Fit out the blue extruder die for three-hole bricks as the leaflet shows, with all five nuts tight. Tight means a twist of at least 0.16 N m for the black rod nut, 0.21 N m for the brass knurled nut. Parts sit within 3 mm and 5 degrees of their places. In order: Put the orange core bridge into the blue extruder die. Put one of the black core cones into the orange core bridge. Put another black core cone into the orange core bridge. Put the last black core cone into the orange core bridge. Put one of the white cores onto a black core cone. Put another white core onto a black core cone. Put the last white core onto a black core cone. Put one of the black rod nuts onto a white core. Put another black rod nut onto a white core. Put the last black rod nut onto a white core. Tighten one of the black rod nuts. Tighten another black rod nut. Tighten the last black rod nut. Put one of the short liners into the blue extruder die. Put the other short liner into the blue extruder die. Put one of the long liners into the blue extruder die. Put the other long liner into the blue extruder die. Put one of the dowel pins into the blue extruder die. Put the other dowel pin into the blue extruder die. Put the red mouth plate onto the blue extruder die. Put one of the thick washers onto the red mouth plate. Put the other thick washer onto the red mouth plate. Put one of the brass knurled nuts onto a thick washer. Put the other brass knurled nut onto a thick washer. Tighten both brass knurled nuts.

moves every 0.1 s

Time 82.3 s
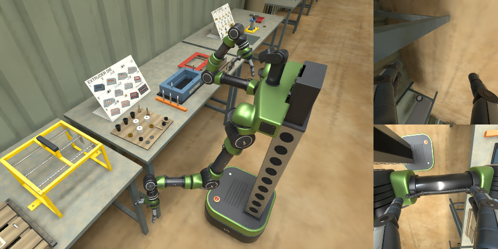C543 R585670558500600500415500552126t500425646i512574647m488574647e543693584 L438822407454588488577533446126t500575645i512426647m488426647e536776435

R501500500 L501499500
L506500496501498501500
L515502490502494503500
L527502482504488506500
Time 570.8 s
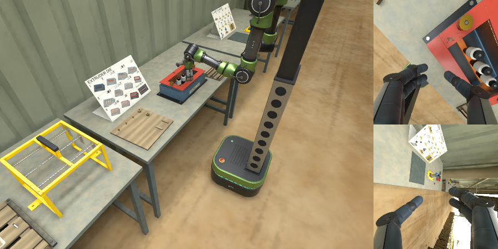C543 R658649748511534593504406534050t500466645i512533647m488533646e643660630 L507703590500600500473500596032t500525645i512476646m488476646e586660534

B468491500
B480494500
hold
hold
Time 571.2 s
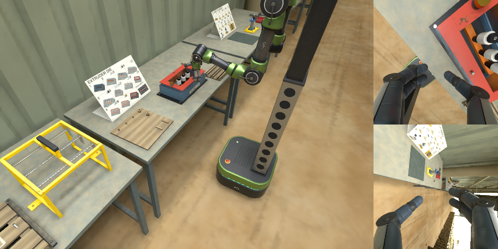C543 R668648745511534593504406534050t500466645i512533647m488533646e653660628 L517702588499600500473500596032t500525645i512476646m488476646e596660532

hold
hold
hold
hold
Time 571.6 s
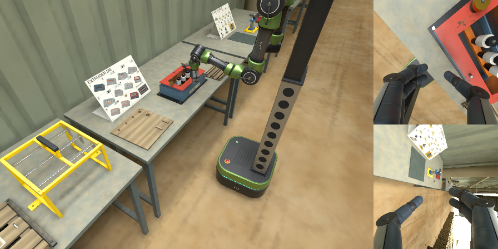C543 R665649746511534593504406534050t500466645i512533647m488533646e653660628 L514703589500600500473500596032t500525645i512476646m488476646e596660532

hold
hold
hold
R488498501501494497500t500501501i500498500m500498500 L494494501500498500500
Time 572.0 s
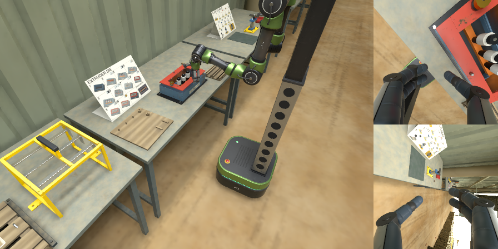C543 R667649746511534593504406534050t500466645i512533647m488533646e653660628 L515703588500600500473500596032t500525645i512476646m488476646e596660532

R476497502501488495500t500504501i500495500m500495500 L487488502499496500500
R461496503502480492500i500495500 L473486505499491499500
R449495503503475489500t500505500i500495500m500495500 L459489508498487499500
R441496502504471487500t500506500i500495500m500495500 L448495510497484498500
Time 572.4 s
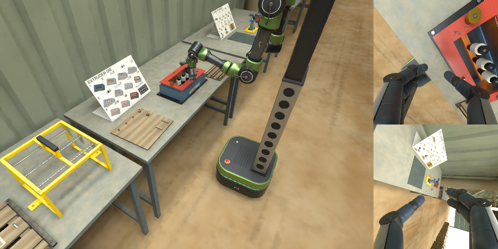C543 R655647747496532595490406532042t500470646i512529647m488529647e653660628 L508699590501600499465502594032t500525645i512476646m488476646e589659535

R436497499504469486500t500502500i500499500m500499500 L442499512497482498500
R435498496505468486500t500508498i500494499m500494499 L440504512497482499500
R435499492505467486500t500502500i500498500m500498500 L442507512497482499500
R437501488505467486500t500507498i500495499m500495499 L448510510497484500500
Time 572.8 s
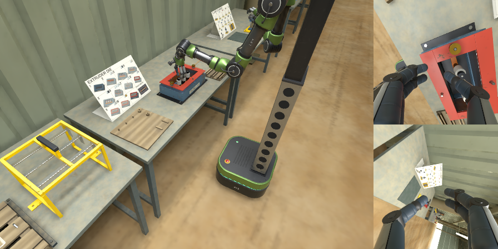C543 R635647747471531591467408521032t500476645i512525646m488525646e652660628 L490700594504600495449506586032t500525645i512476646m488476646e572655544

R438502485506468485500t500498500i500501500m500500501 L456513509498486500500
R439503482506468485500i500501500 L471516505499489500500
R440504480506468485500 L485518503499492500500
R442506477506468485500 L495514500
